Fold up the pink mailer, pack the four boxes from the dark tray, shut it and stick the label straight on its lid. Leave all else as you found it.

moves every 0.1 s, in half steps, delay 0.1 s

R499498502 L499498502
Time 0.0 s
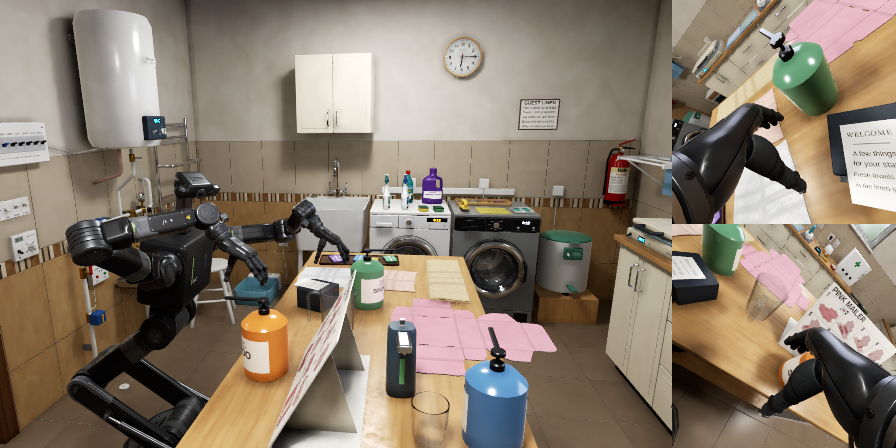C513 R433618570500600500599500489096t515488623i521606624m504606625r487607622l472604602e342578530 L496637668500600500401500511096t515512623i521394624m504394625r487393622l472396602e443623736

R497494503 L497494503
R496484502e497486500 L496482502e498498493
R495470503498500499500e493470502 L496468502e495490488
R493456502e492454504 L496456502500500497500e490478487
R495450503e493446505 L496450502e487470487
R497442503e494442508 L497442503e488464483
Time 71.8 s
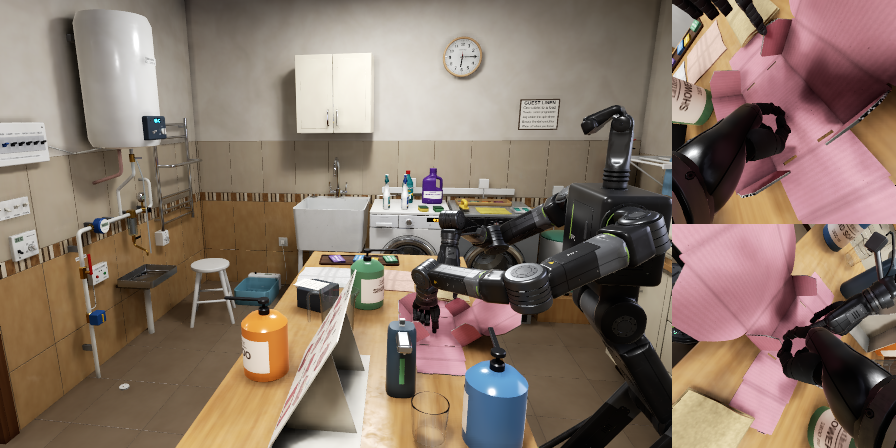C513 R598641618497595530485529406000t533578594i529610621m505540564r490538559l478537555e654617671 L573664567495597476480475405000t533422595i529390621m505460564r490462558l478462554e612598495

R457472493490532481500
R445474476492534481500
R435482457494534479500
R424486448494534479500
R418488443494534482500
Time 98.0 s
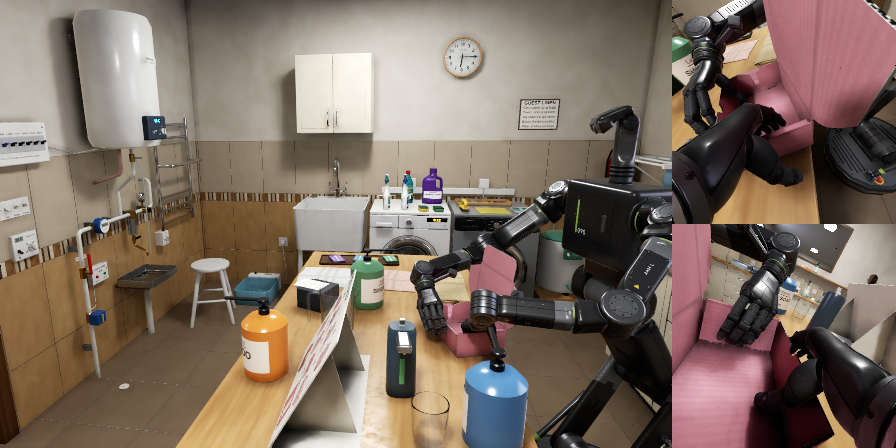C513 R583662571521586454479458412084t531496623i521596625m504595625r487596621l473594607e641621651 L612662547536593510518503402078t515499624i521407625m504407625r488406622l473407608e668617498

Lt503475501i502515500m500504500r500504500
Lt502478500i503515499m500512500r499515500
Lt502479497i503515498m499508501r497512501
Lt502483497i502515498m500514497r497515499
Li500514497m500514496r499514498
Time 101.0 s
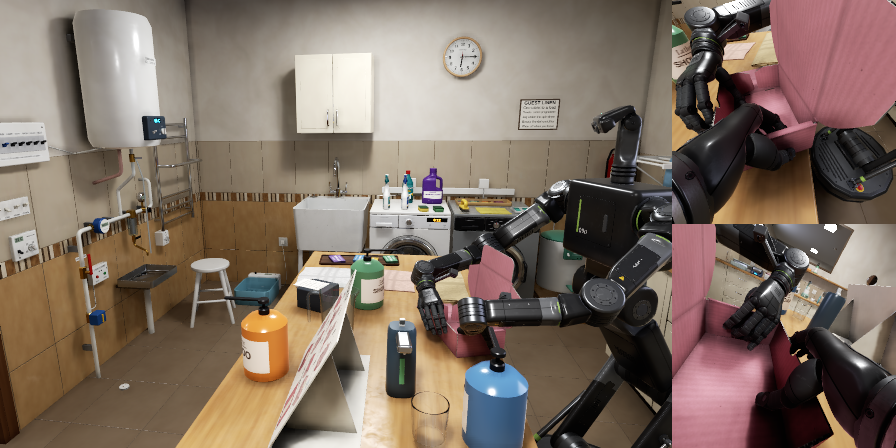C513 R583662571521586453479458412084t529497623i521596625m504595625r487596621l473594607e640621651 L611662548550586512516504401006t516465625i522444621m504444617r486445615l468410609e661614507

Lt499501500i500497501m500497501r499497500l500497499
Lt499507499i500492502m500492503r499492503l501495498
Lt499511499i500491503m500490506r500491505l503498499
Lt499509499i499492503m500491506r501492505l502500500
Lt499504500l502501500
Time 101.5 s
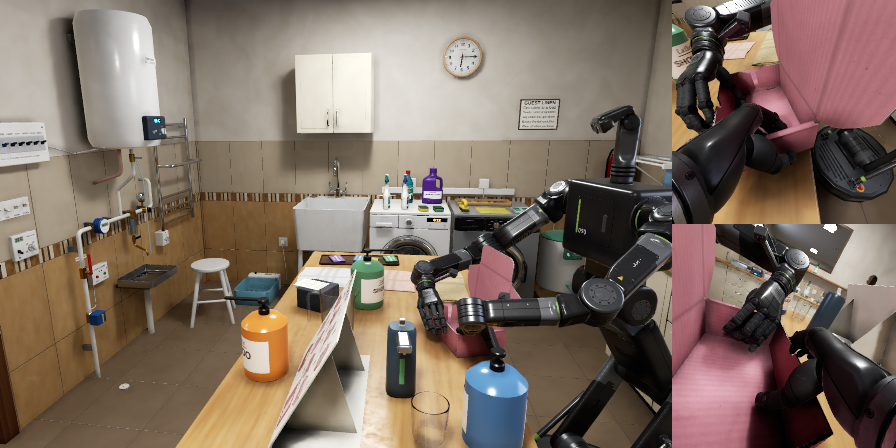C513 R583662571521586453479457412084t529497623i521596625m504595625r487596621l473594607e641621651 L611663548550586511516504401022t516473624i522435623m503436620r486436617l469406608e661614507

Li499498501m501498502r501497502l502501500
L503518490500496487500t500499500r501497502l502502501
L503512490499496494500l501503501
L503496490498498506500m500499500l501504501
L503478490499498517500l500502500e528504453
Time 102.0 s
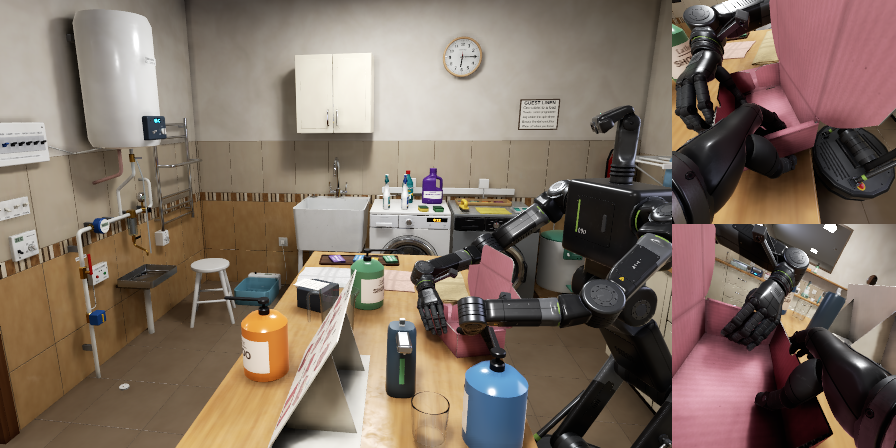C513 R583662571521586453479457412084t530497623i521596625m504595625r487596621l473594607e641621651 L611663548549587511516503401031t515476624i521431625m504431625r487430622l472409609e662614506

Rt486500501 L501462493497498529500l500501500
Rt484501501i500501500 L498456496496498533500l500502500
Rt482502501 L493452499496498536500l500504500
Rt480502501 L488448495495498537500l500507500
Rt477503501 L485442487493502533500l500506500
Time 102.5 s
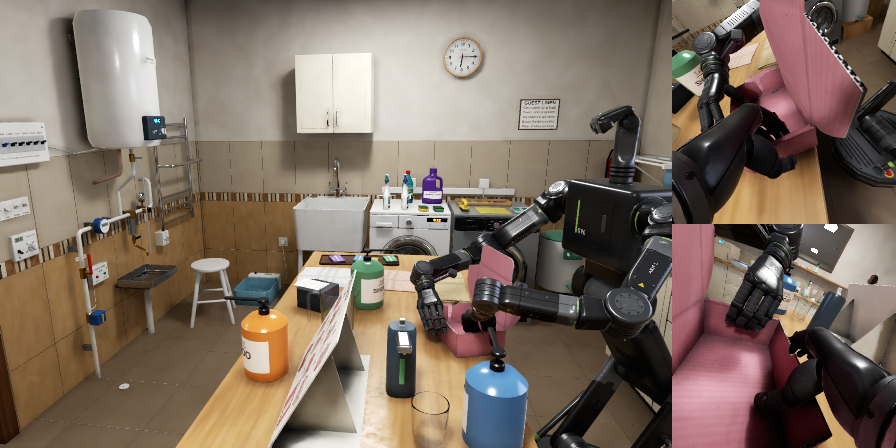C513 R583662571521586454479458412085t530496623i521596625m504595625r487596621l473594607e641621651 L610655547525596507516503401031t515476624i521431625m504430625r487430622l472414609e670615494

Rt475503501 L487444479493504528500l500506500
Rt478503501 L492464472496504517500l500505500
Rt476504500 L496486473498504509500l500505500
Rt474504499 L497498482l500504500
Rt472505499 Ll500504500
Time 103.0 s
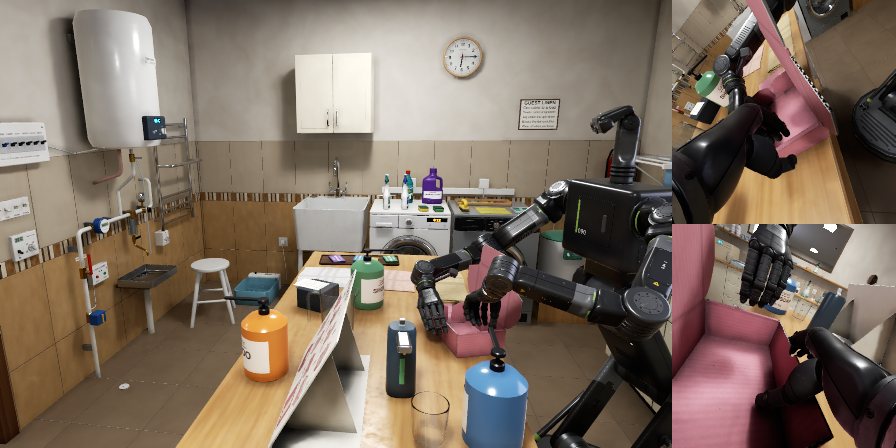C513 R583661571521586453478458412085t528496624i521596625m504595625r487596621l472595607e641622652 L607644542504600502513502401031t515476624i521431625m504430625r487430622l472423609e673611487

Rt471505499i500499500
Rt471506499
Rt470506498
Rt469507497
Rt469507497l500502499
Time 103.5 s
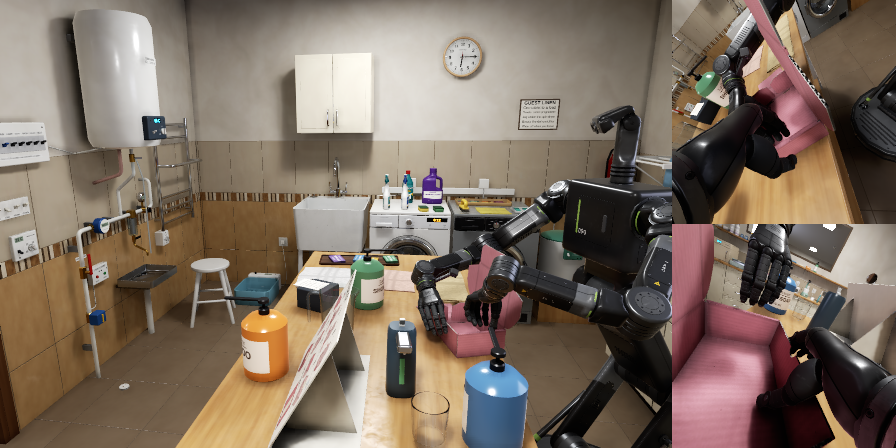C513 R584661570522586454478458412085t526496624i521596625m504595625r487596621l472595607e641622652 L607644541504600502513502401031t515476624i521431625m504430625r487430622l472427609e673611487

Rt468508497 L493504499
Rt469508498
Rt469508498
Ri501499500
hold
L496502499
L494510501
Rt468509499 L493520502
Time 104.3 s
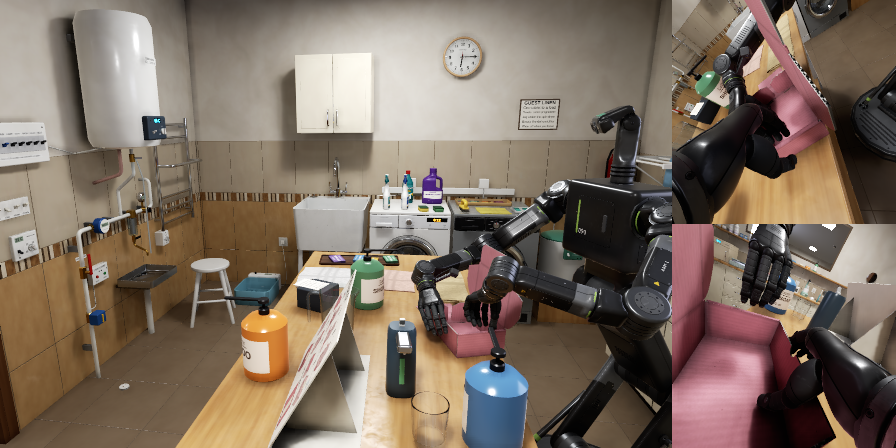C513 R584662571522586454477458412085t526496623i521596625m504595625r487596621l473595607e641622652 L607644541504600502513502401031t515476624i521431625m504430625r487430622l472427609e673611487

Ri501499501 L493528502
L493530499
L495528496
L497530495
L496534492i500499500m500499502
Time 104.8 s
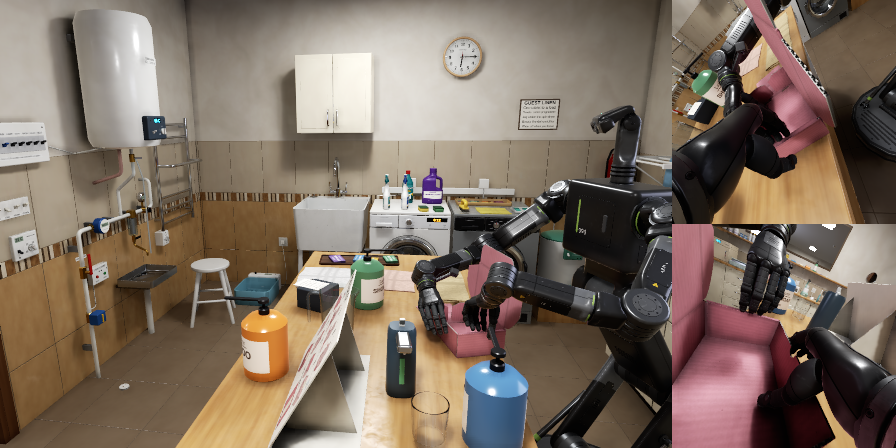C513 R584661571522586454477458412084t525496625i521596626m504595625r487596621l473595607e641622652 L607649542504600503512503401030t515476624i521431625m504431623r487430622l472427609e673613488

L496538492m500498503
Rt469508497 L496538489
Ri502498500 Li500497500
Li500496501m499497505
L497536487m499496506
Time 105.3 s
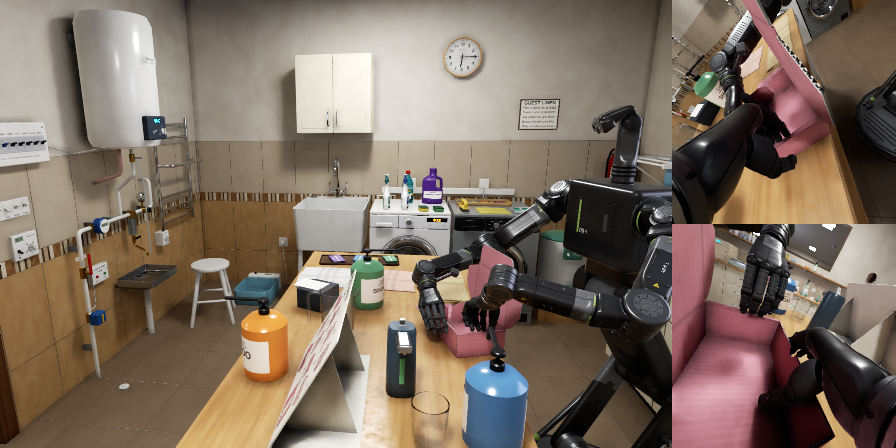C513 R584661571522586453477458412084t524497625i521597626m504595625r487596621l473595607e641622651 L606649543502600505512505401029t515476624i521432625m505433621r487430622l472427609e674614488

Rt470508497
Ri501497500 Li500501500m499495507
Li500502500m499494508
Rt470507496 L497530485m498492508
Rt470506497 L497518485m498491508
Rt470506497 L497504485m498489508
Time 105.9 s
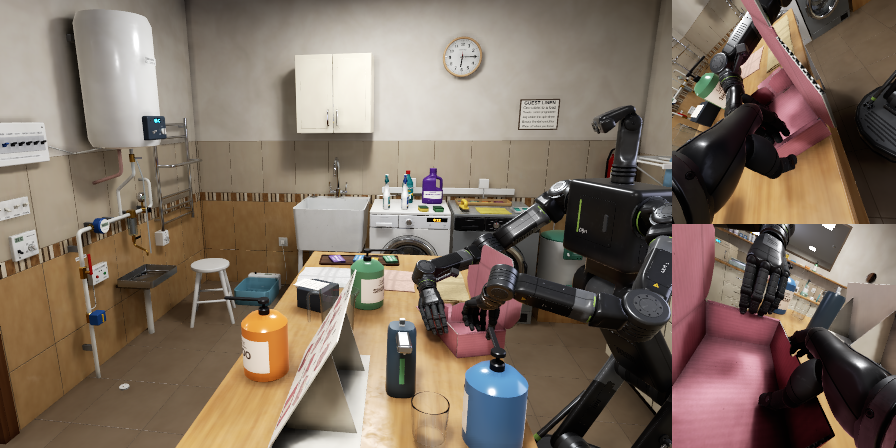C513 R584661571521586454477458412083t524498624i521596625m504595625r487596621l473595607e641622651 L606649543502600505512505401029t515476624i521430626m504435621r487430622l472427609e674614488

Rt471503496 L496494486m498490507
Rt473500496 L496490492m499491505
Rt472499496 L495498496
Rt474497496 L497508497m501502498
Rt475495496 L497522497m501505497
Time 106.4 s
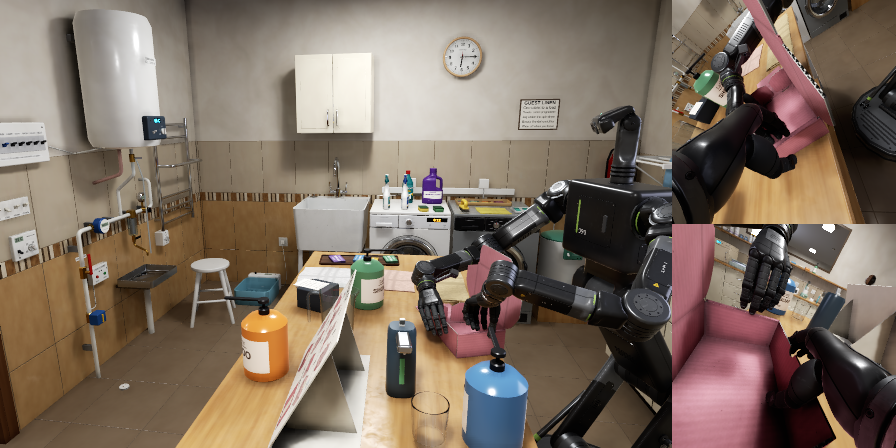C513 R583662570521586453478457412075t516505624i522595625m504595625r487596621l473595607e641622652 L607647541504600503513502401034t515476624i521430626m503424630r487430622l472427609e673612488

Rt476493496i500500501 L497530497m501505496
Rt476492496 L497536495m501505497
Rt477490495 L498542493m501505496
Rt478488494 L496544492i500497501
Rt479487494 Lm500503498
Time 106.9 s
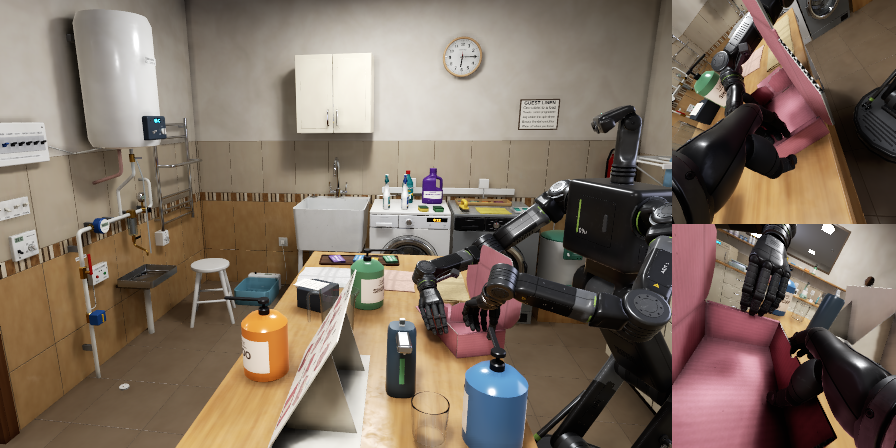C513 R584661570520586452478456413075t514505625i520595626m504595625r487596621l473595607e641622652 L606649542503600505513504401030t515476624i521433624m504429625r487430622l472427609e674613488

Rt480485494 Li500495502m500502500
Rt481484494 L499542489i499494503
Rt481483494i502500500 Li499493503
hold
Rt482483493i502501499 Li499492503m500501500
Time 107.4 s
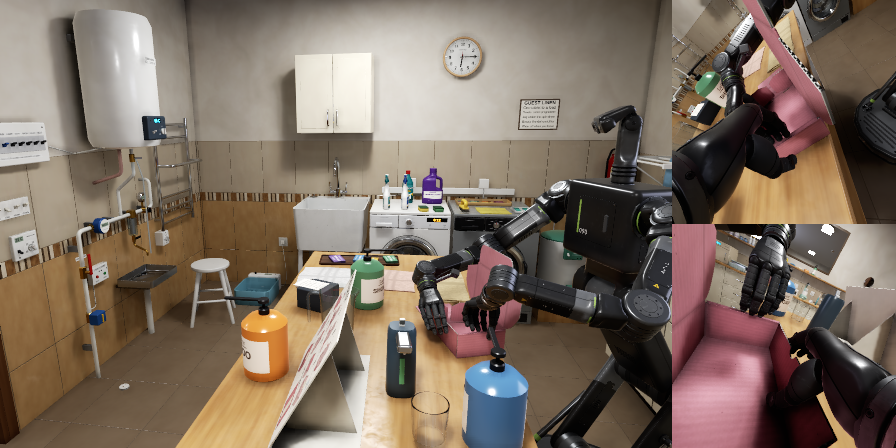C513 R584661570520585452478456413077t514503625i520595626m504595625r487596621l473595607e641622651 L606649542504600506512506401029t515476624i521433624m504430624r487430622l472427609e674614488

R497528503497506500500t482483493i502502499 L499530492
R493512505499522502500t482482493 L497514495i499491503m499501500
R490490510499534502500 L496498499i499491503m500502500
R489468514499536502500t484485494i499500500 L496484505e495484493
R494440513500528497500t493492496e506490559 L500482518499502504500m500505499
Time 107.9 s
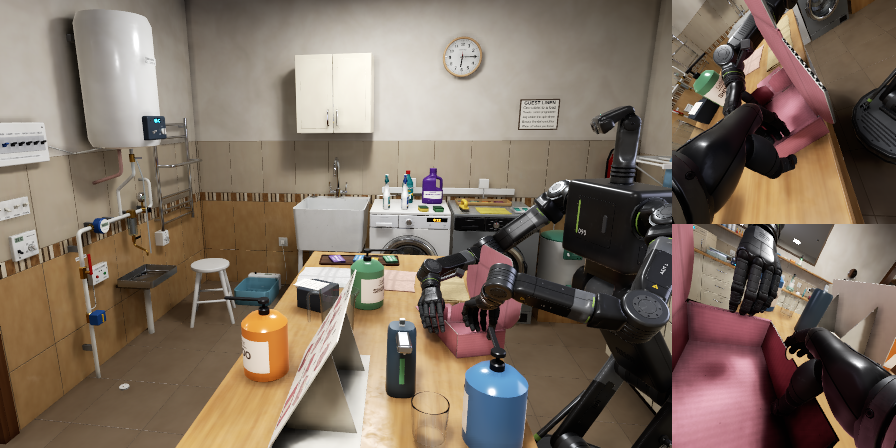C513 R582660570513586451467458416086t504494622i523596625m504595625r487596621l473595607e644625657 L606648541505600505512504401032t515476624i521429626m504428626r487430622l472427609e673613488

R501416514505518491500t511506503 L505490532505508512500i500504499m500501500
R506410518510510485500t517511505 L510514529510512510500i501506498m500499500
R508418522511506480500t516510505 L507532514512516507500
R504444517507502485500 L502550501512516502500
R502474507504500493500 L500562497510514500500
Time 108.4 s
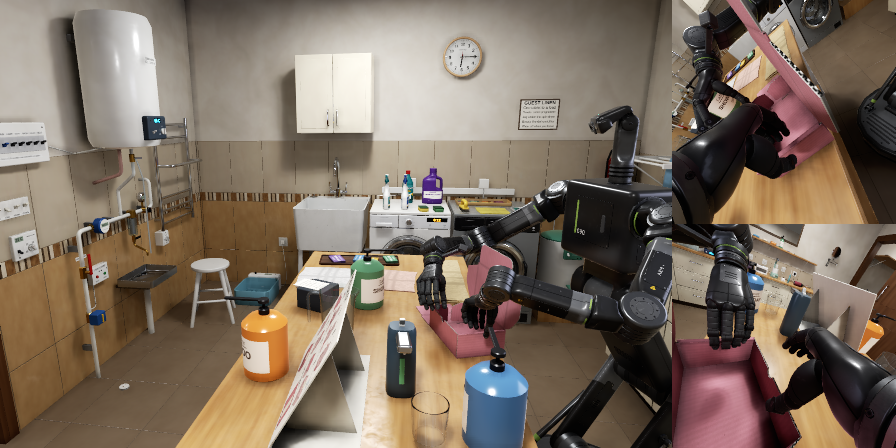C513 R582641575515588455449468420085t513496624i521596625m504595625r487596621l473595607e641618669 L606651546500600510503510401031t515476624i521430625m504430625r487430622l472427609e674615489

L501548498507510501500
hold
L502502501
L503498503
hold
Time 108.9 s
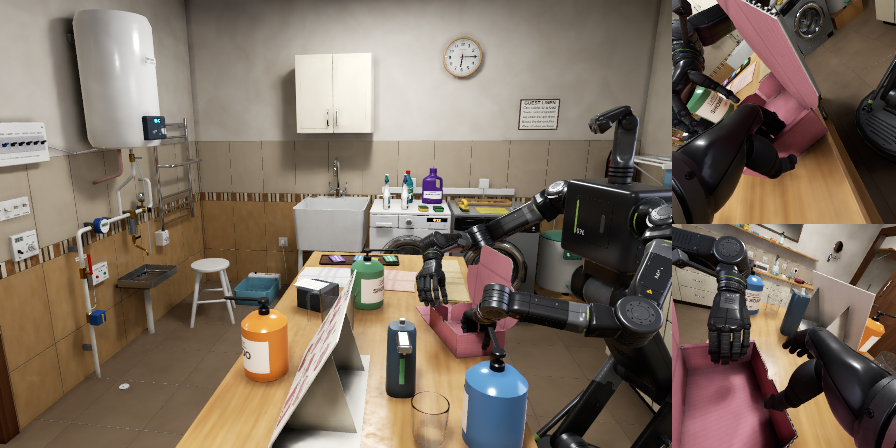C513 R582640575517588456449469420083t515497624i521596625m504595625r487596621l473595607e640616669 L606659546500599514498514401031t515476624i521430625m504430625r487430622l472427609e674618492

hold
R502498501
L504496501
R502500501 L507494501
R501500498
L504498501
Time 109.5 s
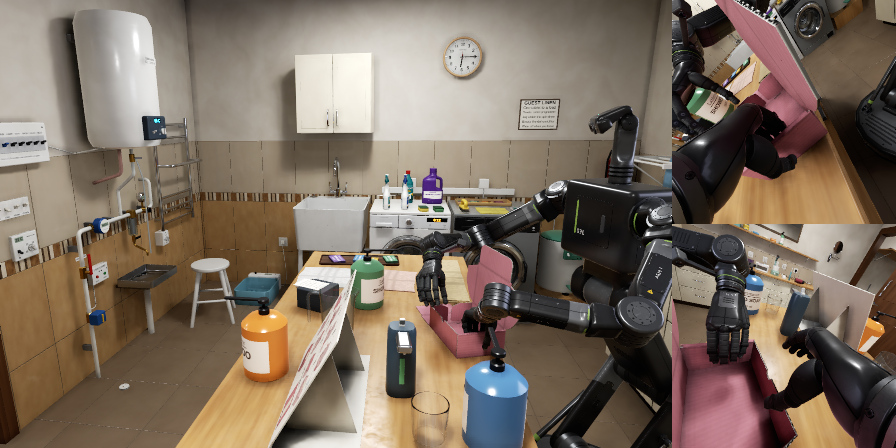C513 R582640575517588456449469420083t515497624i521596625m504595625r487596621l473595607e640616669 L607658546500599514498514401031t515476624i521430625m504430625r487430622l472427609e675618491

hold
R502498501
hold
R505496519501502496500t500501500i500498500m500499500r500498500l500499500 Lt500496500i500505500m500504500r500506500l500505500
R508490556500504487500t500506501i499496501m500498501
R510486589499508479500t500501500i500498500m500498500 Lt500496500m500504500r500506500l501505500
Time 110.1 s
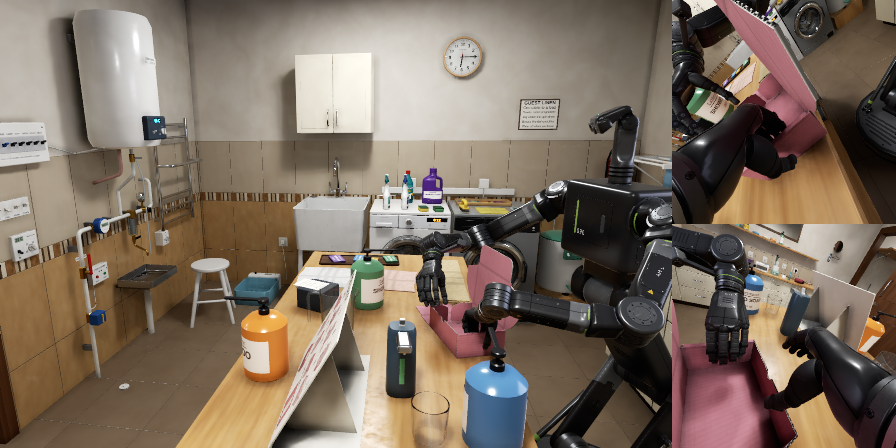C513 R582640576517588456449470420083t515497624i521595625m504595625r487596621l473595607e640616670 L607658546500599514498514401030t515476624i521431625m504431625r487431622l472428609e675618491

R512486605499508473500t500503500i500497500 Lt500496500i500505500m500504500r500506500l501505500
R512486608497508472500t500509501i500495501m500497500e523484566 Li500505500m500504500r500506500l500505500
R512484608497510472500t500499500i499500500m499500500 Lt500496500i500505500m500504500r500506500l500505500
R512486598498510475500t500498499i500502499 Lt500496500i500505500m500505500r500506500l500505500
R511490571498506480500i500503499 Lt500496500i500505500m500504500r500506500l500505500
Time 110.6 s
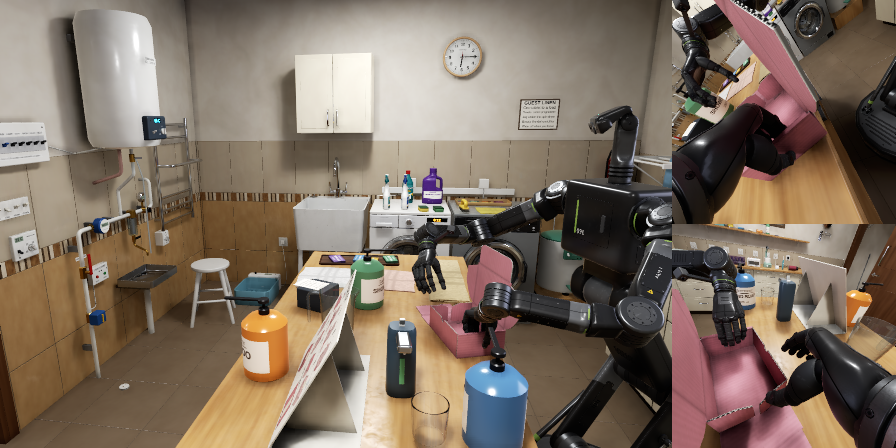C513 R584636600532582453437481424071t515505625i521590626m504592625r487594621l474591608e646613686 L607658547500599514498514401016t515470624i521439625m504438625r487441622l472436609e675618491

R507494542497504487500m500501500 Lt500496500i500505500m500505500r500506500l500505500
R503494518 Lt500498500i500505500m500505500l500505500
Lt500501500i500501500m500505500l500505500
Lm500505500l500505500
Lt500498500i500502499m500502500r500501499
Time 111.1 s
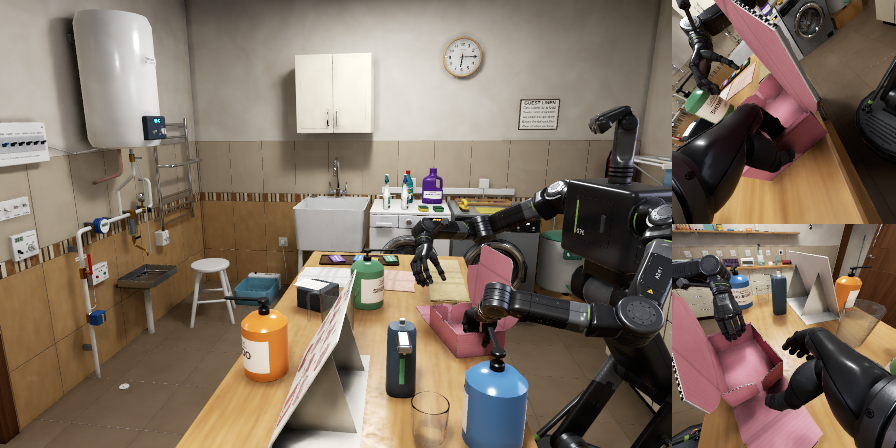C513 R586635611538578450433486427078t515500624i521593625m504593625r487594621l474591608e649612692 L607658547500599514498514401008t515467625i521443626m504445625r487448622l472444609e675618491

Lt501485496i499509497m500502499r500502499l500503500
Lt502473490i499515494m500504497
Lt504464482i498520491m501508495r500502500
Lt504466483i498520491r501505498
Lt503467484i497521491m501509496r501506497l501501500
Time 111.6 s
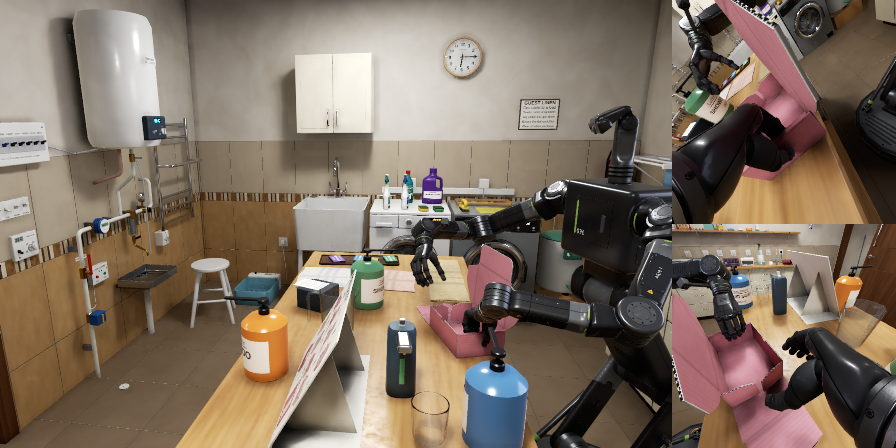C513 R586635611538578450433486427078t515500624i521593625m504593625r487594621l474591608e649612692 L607658547500599514498514401004t516464624i523444626m504447625r487449622l472449609e675618491

Lr502508496l501502499
Lr502507497
Lm500509495
Li501522490r500503499
Le495480488
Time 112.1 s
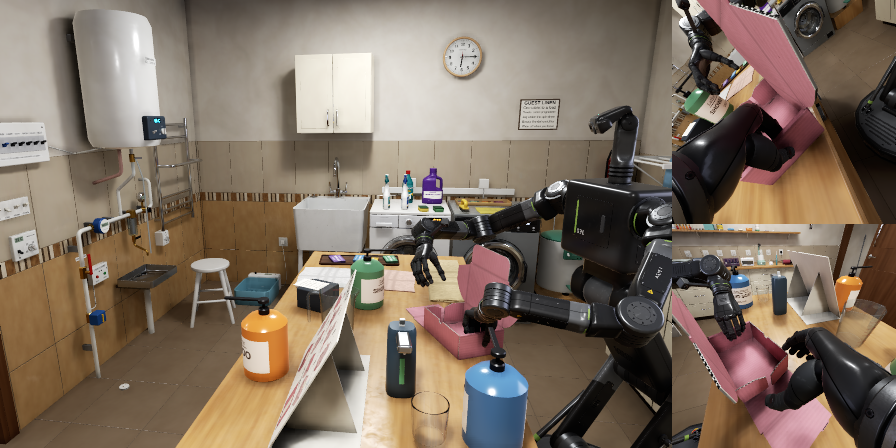C513 R586635611538578450433486427078t515500624i521593625m504593625r487594621l474591608e649612692 L607658547500599514498514401003t517464624i518444626m504447625r488452621l473450608e675618491

Le489460475
Le487448469
Le486448473
Lt500468484m501507496r501504498e485450477
Le482446480
